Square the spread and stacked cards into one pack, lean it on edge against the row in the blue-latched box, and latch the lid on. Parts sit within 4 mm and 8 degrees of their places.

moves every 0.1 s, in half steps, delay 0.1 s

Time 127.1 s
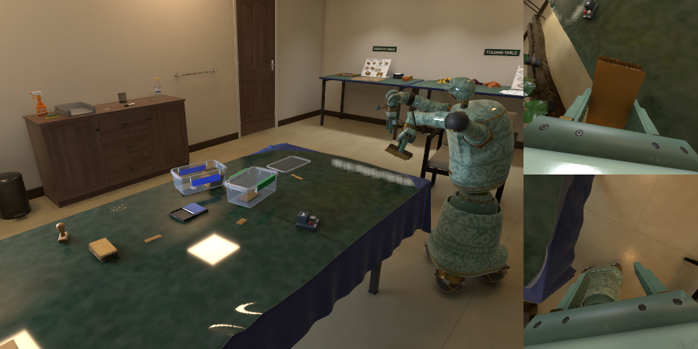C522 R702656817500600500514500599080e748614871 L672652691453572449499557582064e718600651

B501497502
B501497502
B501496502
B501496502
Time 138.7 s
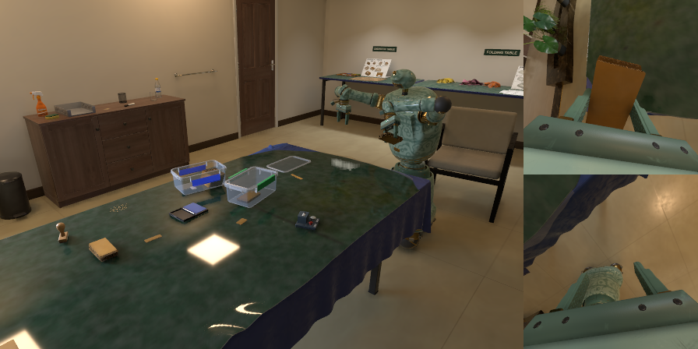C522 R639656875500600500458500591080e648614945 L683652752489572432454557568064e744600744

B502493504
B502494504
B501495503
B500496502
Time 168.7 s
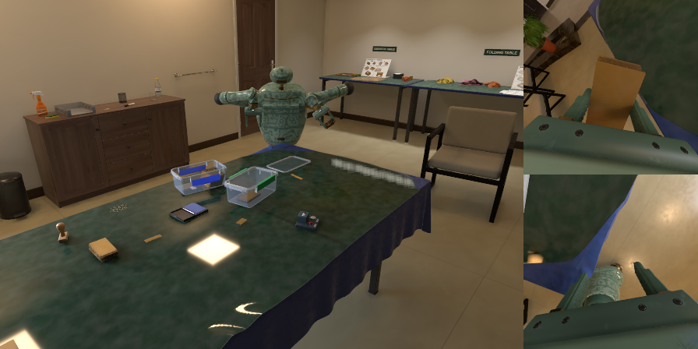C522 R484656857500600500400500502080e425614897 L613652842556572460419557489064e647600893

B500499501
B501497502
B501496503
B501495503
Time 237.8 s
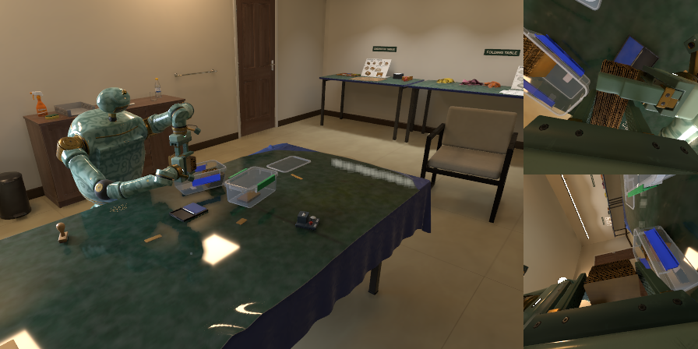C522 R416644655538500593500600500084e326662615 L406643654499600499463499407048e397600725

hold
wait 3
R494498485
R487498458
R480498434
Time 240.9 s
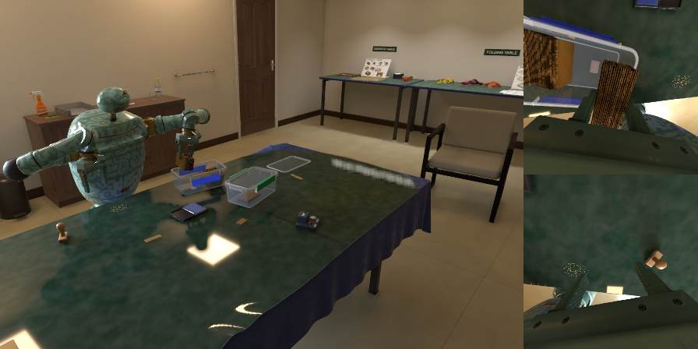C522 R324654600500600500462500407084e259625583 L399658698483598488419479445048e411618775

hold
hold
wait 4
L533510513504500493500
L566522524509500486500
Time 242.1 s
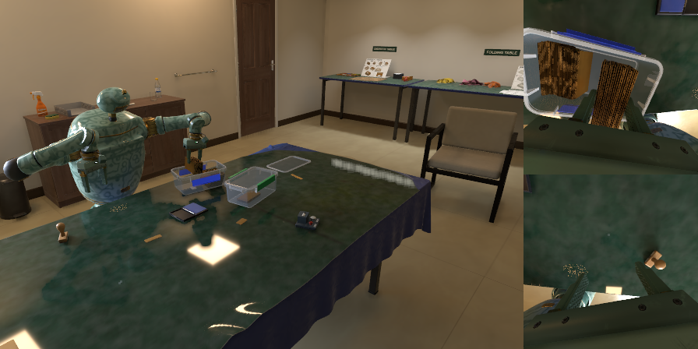C522 R324653600500600499463499407084e259625582 L410666702489599493418487444048e411623777

L507568504
L506558506
L508546507
L510534508
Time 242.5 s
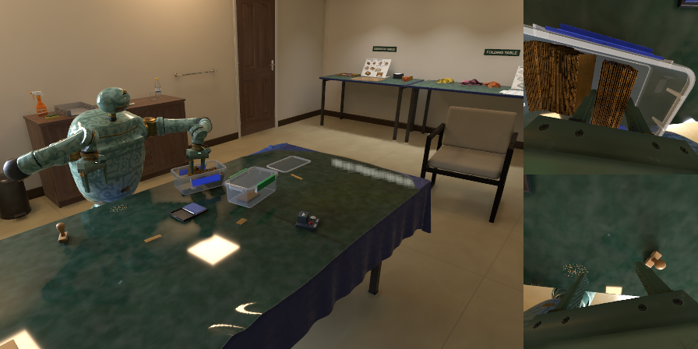C522 R324653600500600499463499407084e259625582 L411681704490599494418488444048e411632779

L507518504
hold
hold
L497498501
hold
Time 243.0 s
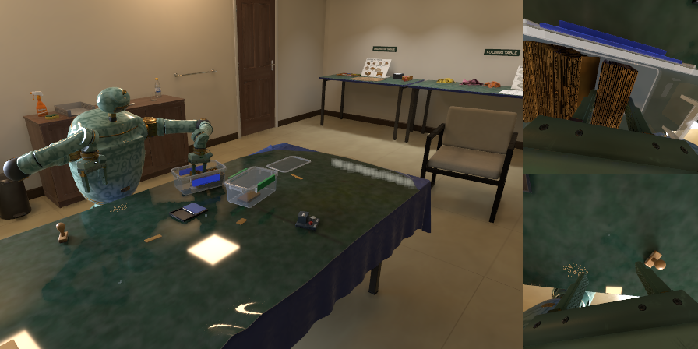C522 R324653600500600499463499407084e259625582 L413686704490599493418488444048e411634780

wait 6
L505500504
L510502508
L508502507
L503502503
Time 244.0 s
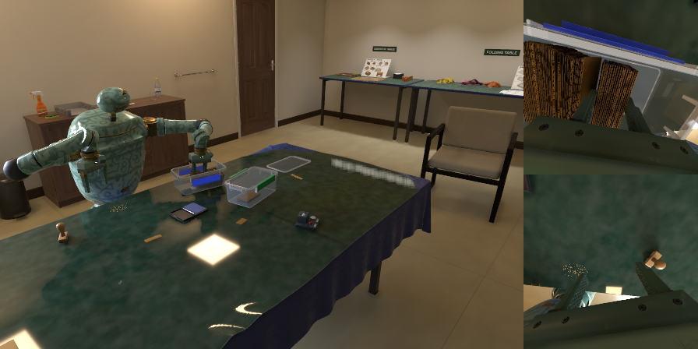C522 R324653600500600499463499407084e259625582 L414686705490599493418488444048e411635780

L499502502501498498500
hold
hold
L500500500
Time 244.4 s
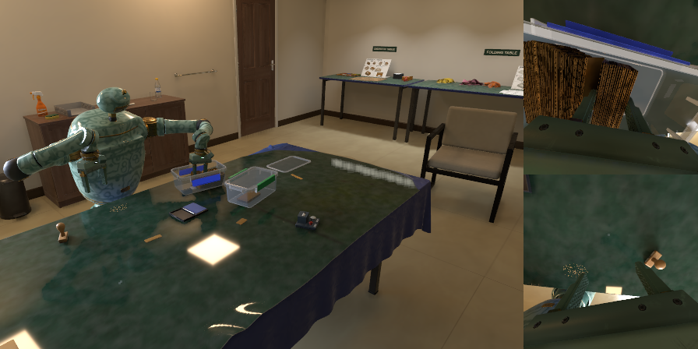C522 R324653600500600499463499407084e259625582 L414687706491599494418489443048e411635781

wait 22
L498498499
hold
hold
hold
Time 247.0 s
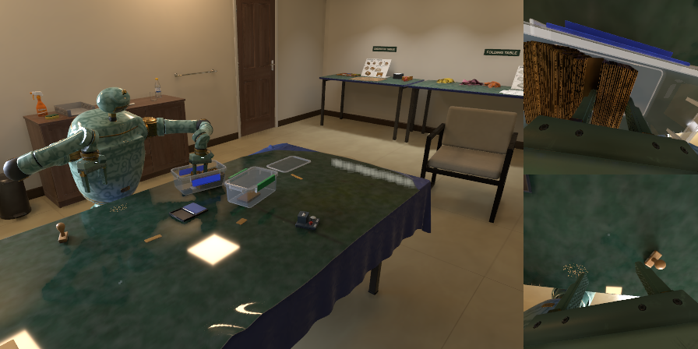C522 R324653600500600499463499407084e259625582 L414687706491599494418489443048e411635780

hold
hold
hold
hold
hold
hold
hold
hold
hold
L499498502
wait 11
L500498500500500500510
L500498500500500500507
hold
hold
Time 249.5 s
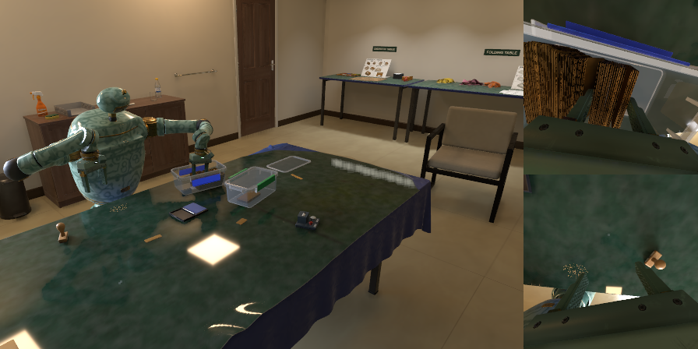C522 R324653600500600499463499407084e259625582 L414687706491599494418489443055e411635780

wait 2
L499496502
L499492502
L499484502
L499476502
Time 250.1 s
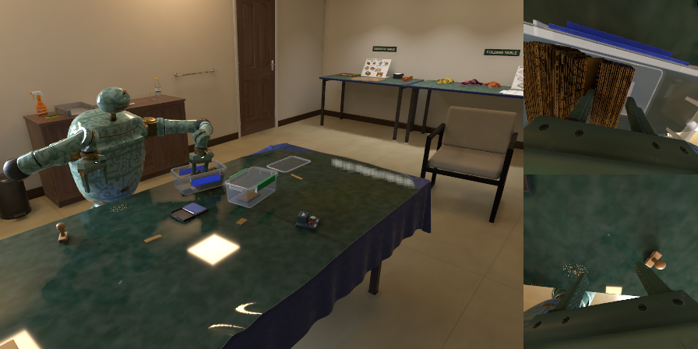C522 R324653600500600499463499407084e259625582 L415686706491599494418489443055e411635781

L501468503
L503464503
L503456503
L501442503
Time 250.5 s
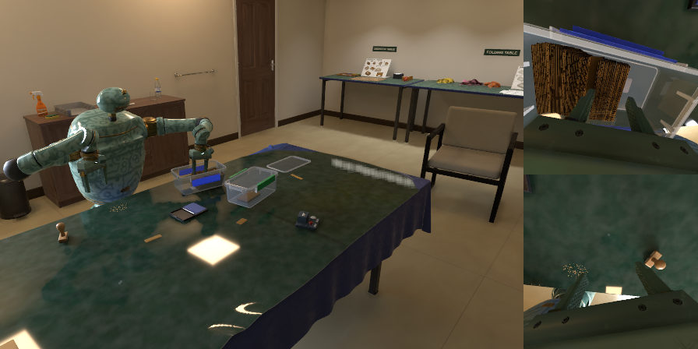C522 R324653600500600499463499407084e259625582 L415679706491599494418489444055e411630781

L489432496501500498500
L466430482504500493500
L443432468508500490500
L429430461508500488500
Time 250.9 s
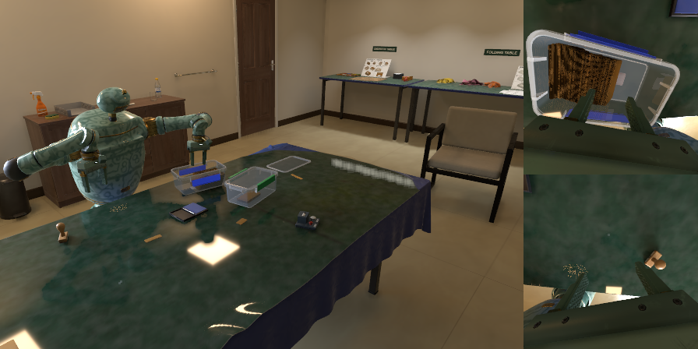C522 R324653601500600499463499407084e259625582 L412667705493600494418491443055e411623779

L436440466508500488500
L464468481
hold
L499500502
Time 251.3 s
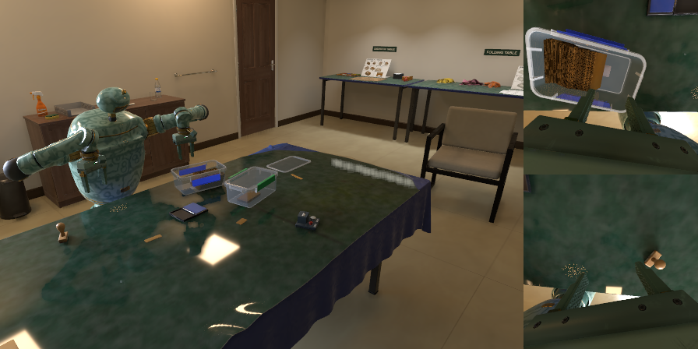C522 R324653600500600499463499407084e259624582 L400655698501600500418500443055e410611768

hold
hold
hold
hold
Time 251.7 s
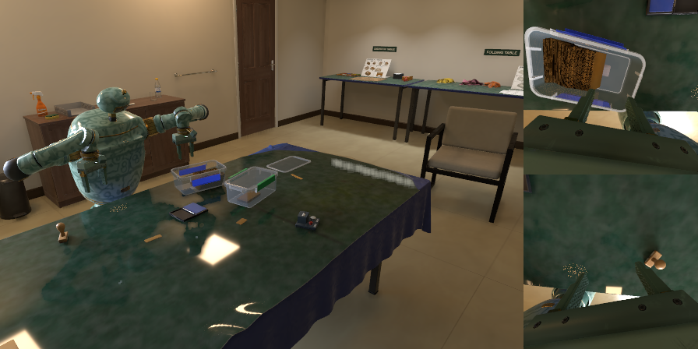C522 R324653600500600499463499407084e259625582 L400655698500600500418500443055e410611768

B500501499
B499508494
B499519485
B498531476
B498541468
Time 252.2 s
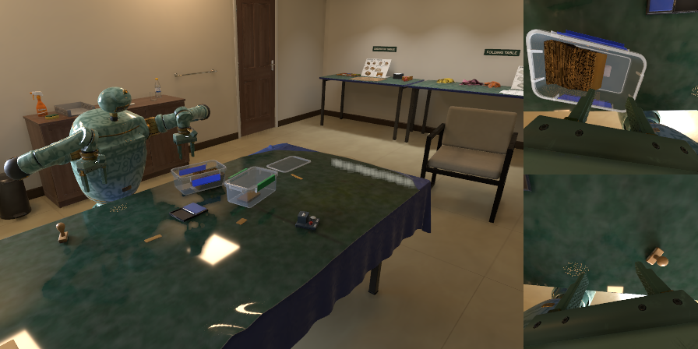C522 R323654603500600500460500408084e258625586 L402655698500600500416500446055e413611769

B498549462
B498556456
B497562452
B497564450
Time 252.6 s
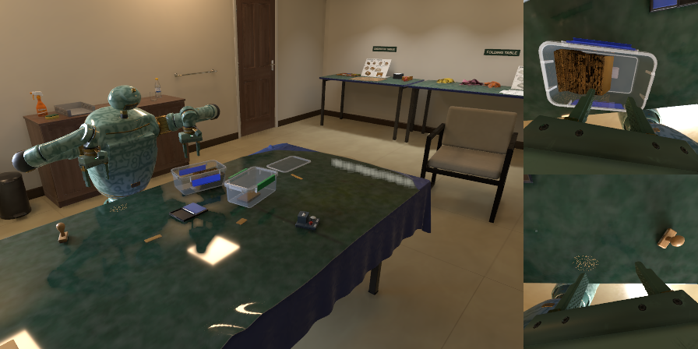C522 R319654617500600500450500414084e253625606 L409655702500600500410500456055e427611771

L499500502 B497563451
B498562452
B498558456
B498551461
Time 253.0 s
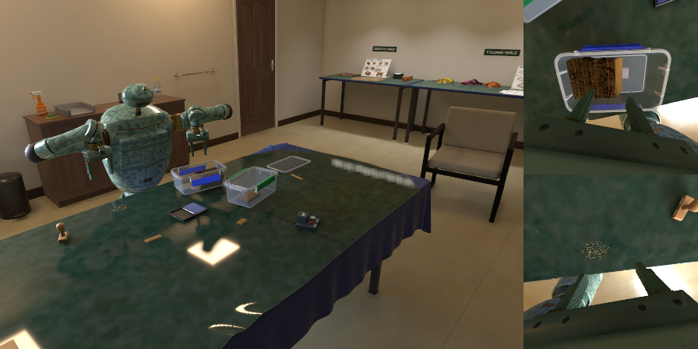C522 R317653635500600499438499422084e249625633 L417655706500600500405500469055e445611771

B498541468
B498532475
B498521484
hold
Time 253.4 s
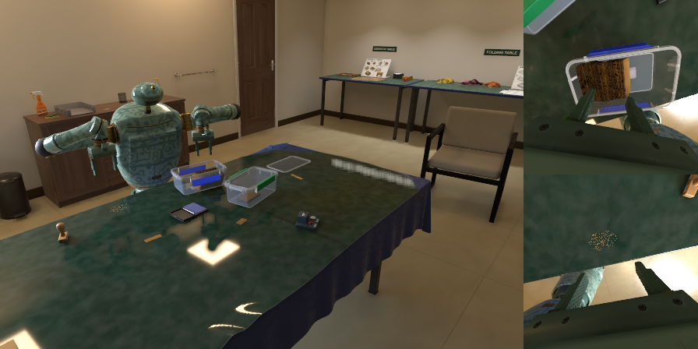C522 R316653645500600499431499427084e249625651 L423655708500600499403500477055e457611770

hold
hold
hold
hold
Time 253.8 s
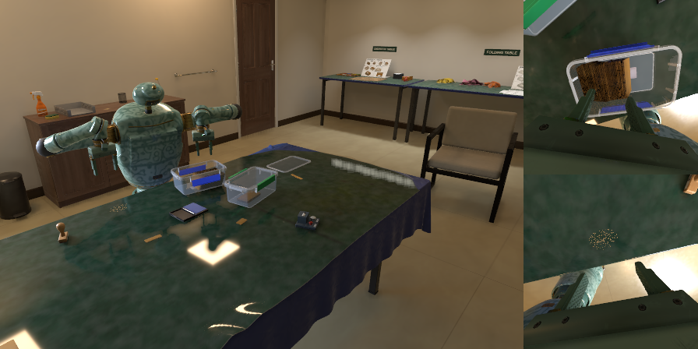C522 R316654646500600500431499428084e249625654 L423655708500600500402500478055e459611770

L538504532500510500479
L576512562500520500500
L596514577500524500500
L596514577500524500500
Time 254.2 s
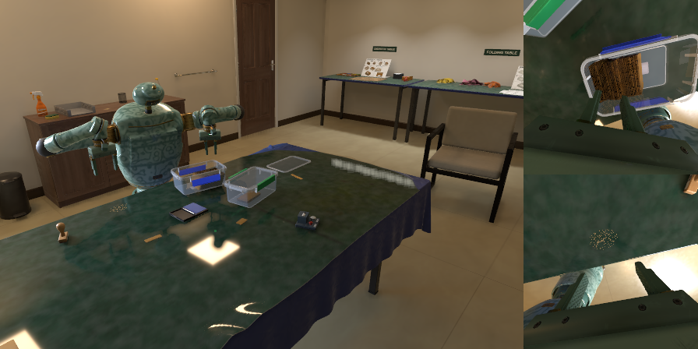C522 R316653646500600500431499428084e249625654 L433657716499600499401499487034e462614779

L595514574501524498500
L597514575501524498500
L598514578501526498500
L598514578501526498500
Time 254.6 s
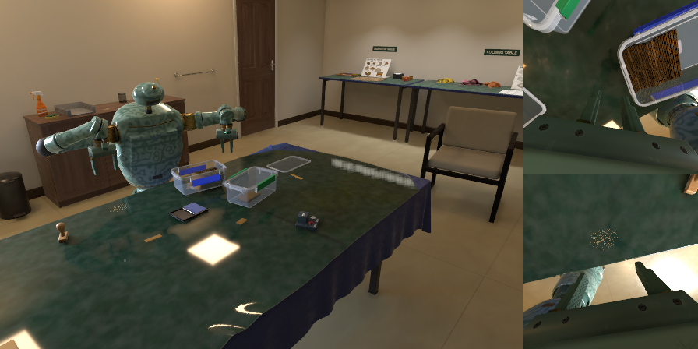C522 R316653646500600500431499428084e249625654 L456661734499600499400499507034e463623804

L597514575501524498500
L597514575501524498500
L596514577501524498500
L598514578501524498500
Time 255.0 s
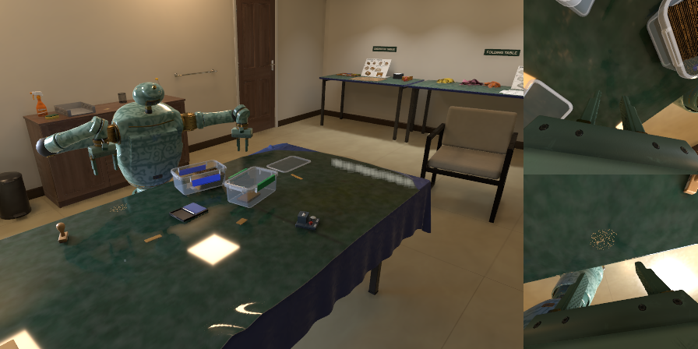C522 R316653646500600500431499428084e249625654 L474663748499600499403500522034e461626815

L599514576501524498500
L597514575501524498500
L598514578501524498500
L598514578501524498500
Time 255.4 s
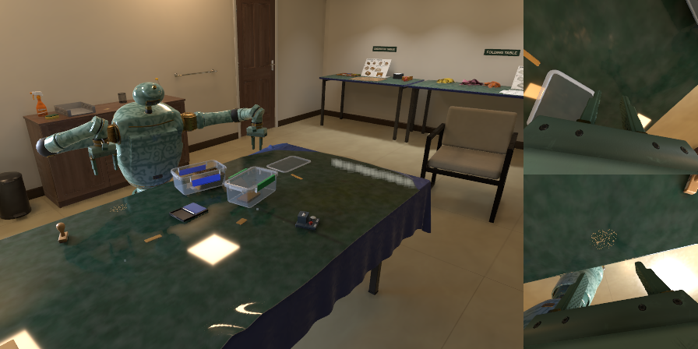C522 R316653646500600499431499428084e249625654 L494667764499600499408499539034e458629824

L599514576501524498500
L597514575499526496500
L597514575499524496500
L595514574501524496500
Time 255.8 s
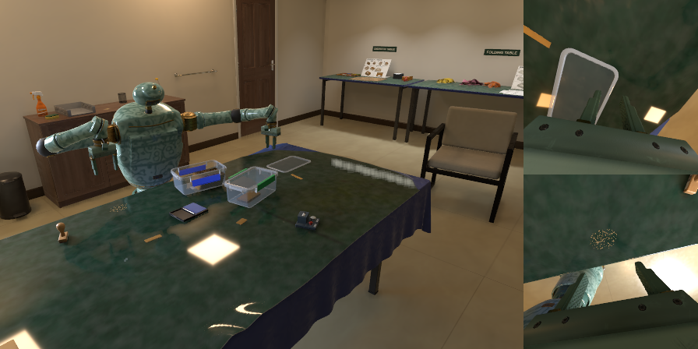C522 R316653646500600499431499428084e249625654 L516670782499600499418500557034e459630823

L588512566501522496500
L578510558501518496500
L564508549501516496500
L535506527
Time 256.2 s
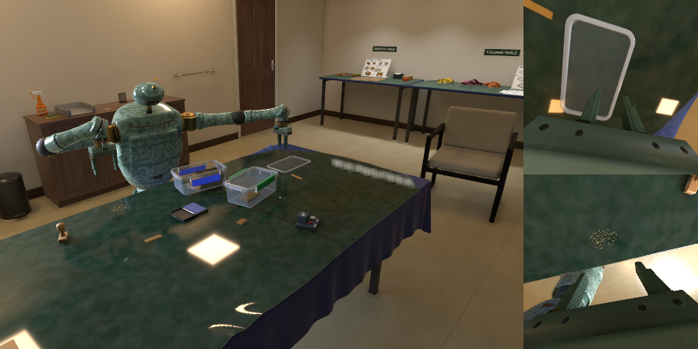C522 R316653646500600499431499428084e249625654 L532673795499600499426500568034e463629810

L514502509
L504498501
hold
hold
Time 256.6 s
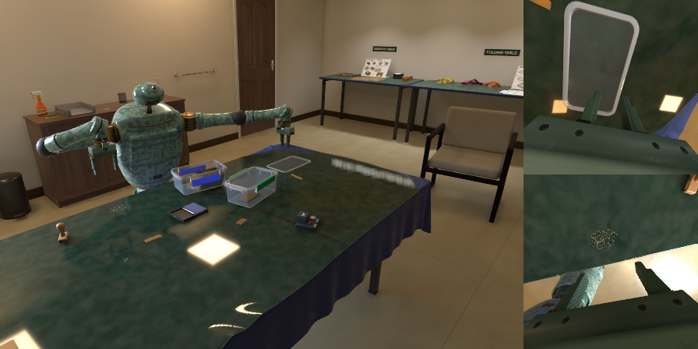C522 R316653646500600499431499428084e249625654 L534673796500600500427500569034e463629807

L500498500500500500500
hold
hold
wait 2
L485532506
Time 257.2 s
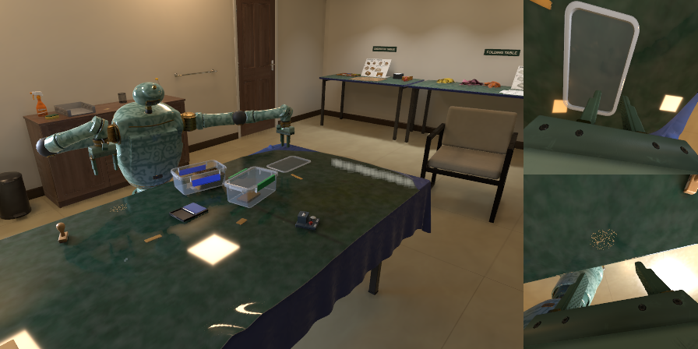C522 R316653646500600499431499428084e249625654 L534673796500600500427500569034e463629807

L469566511
L461582516
L461578514
L471574509
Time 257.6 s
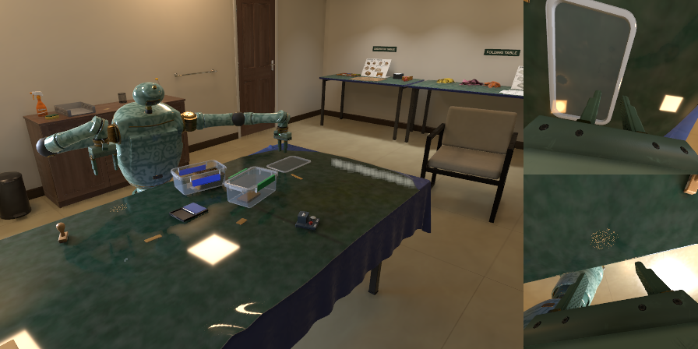C522 R316653646500600499431499428084e249625654 L529684798500600501427500569034e460633819

L484566505
L492548504
L496528501
L497510501
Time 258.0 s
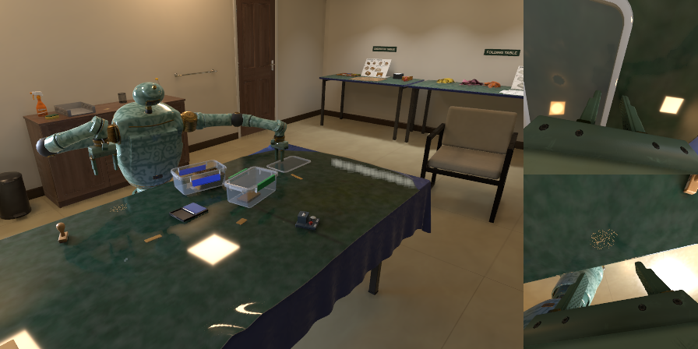C522 R316653646500600500431499428084e249625654 L525698799500600500427500569034e458635824

hold
hold
L500502500
L500500500
L500498500
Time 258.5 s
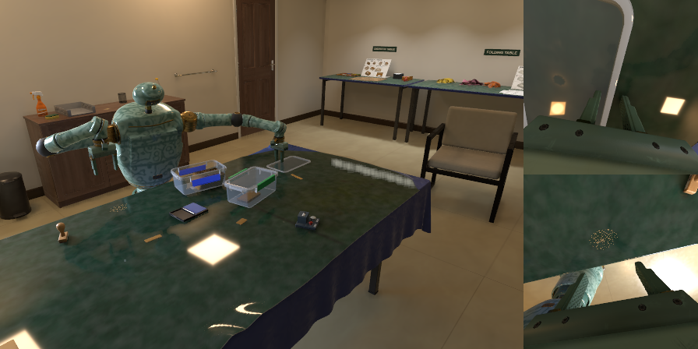C522 R316653646500600499431499428084e249625654 L525698799501600500427501569034e458635824

hold
hold
hold
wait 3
L500500500500498500466
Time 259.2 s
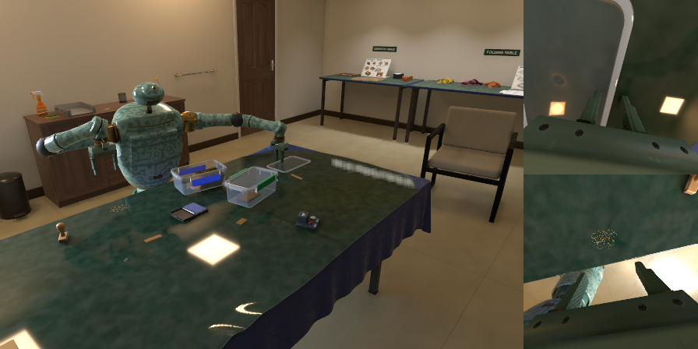C522 R316653646500600499431499428084e249625654 L525698799500600500427500569034e458636824

hold
hold
hold
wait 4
L499476502
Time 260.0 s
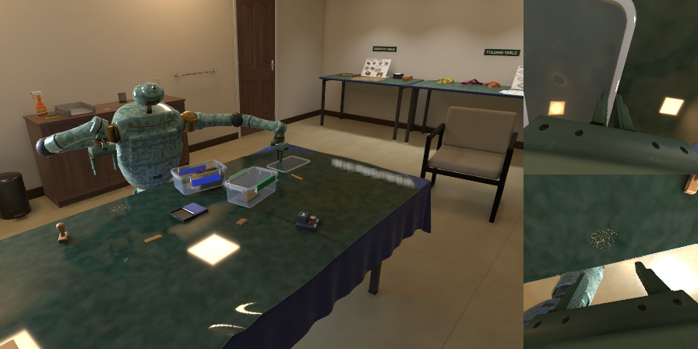C522 R316653646500600499431499428084e249625654 L525698799500600500427500568011e458636824

L492452497
L462446476500502500500
L425458453500504500500
L405464443499506502500
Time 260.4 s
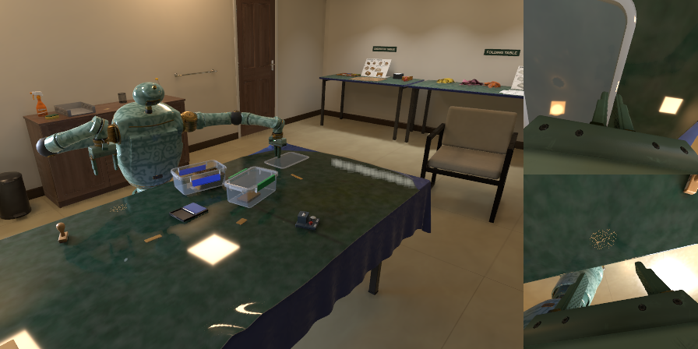C522 R316653646500600499431499428084e249625654 L520690796501600501427500569011e457633827

L402466441499506504500
L402466441499506504500
L404466442
L404466442499504502500
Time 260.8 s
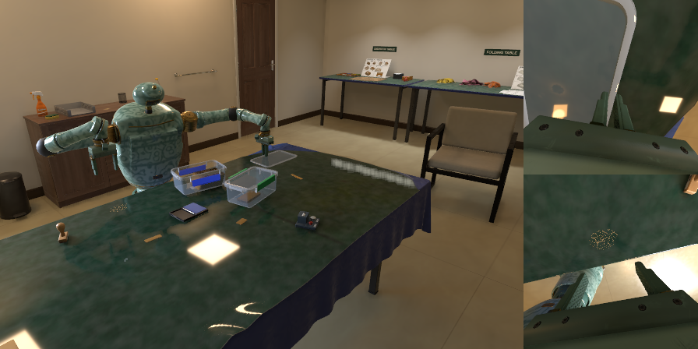C522 R316653646500600499431499428084e249625654 L500683783501600501430500572011e452628836

L402466441499506502500
L402466441499506502500
L404466442499506504500
L404466442
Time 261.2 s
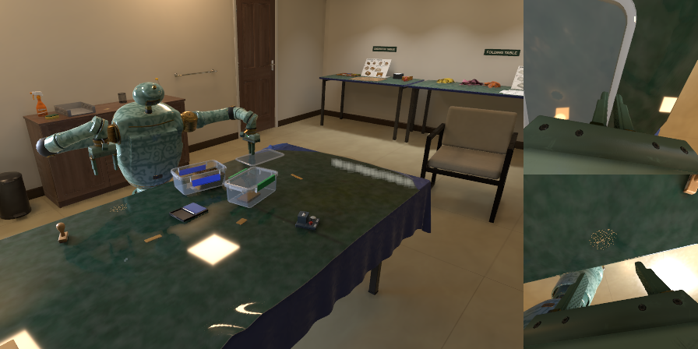C522 R316653646500600499431499428084e249625654 L480676771501600501433500574011e451627837

L404466442499504502500
L404466440499506502500
L402466439499506502500
L402466439499506502500e534512425
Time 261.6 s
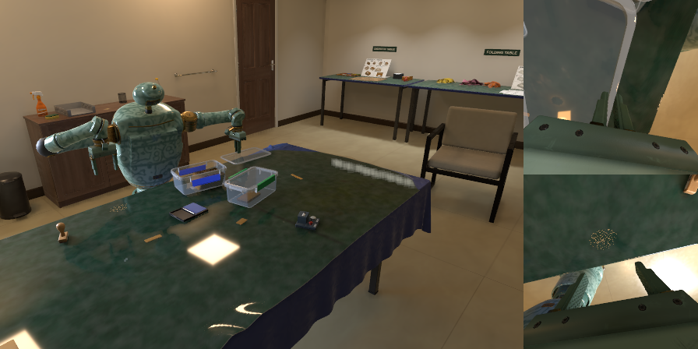C522 R316653646500600499431499428084e249625654 L461669758501600500436500576011e455630830

L402466441499506502500e533502416
L404464442e530492405
L404466442499504502500e525478401
L404466440501506503500e519462394
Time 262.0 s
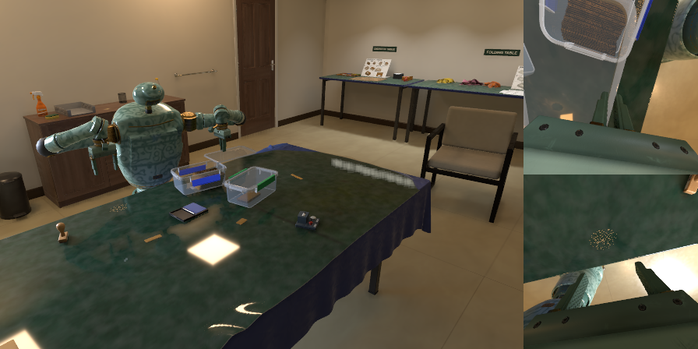C522 R316653646499600499431499428084e249625654 L438661744500600500438500579011e463630807

L404464442500506500500e509450391
L404464442500506500500
L404464442499506502500
L402466441
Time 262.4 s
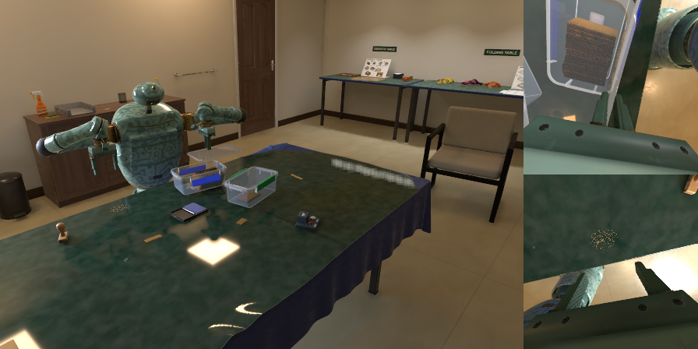C522 R316653646500600499431499428084e249624654 L421655733501600500441500581011e464622790

L409468446499504502500
L440478465
hold
L496498499
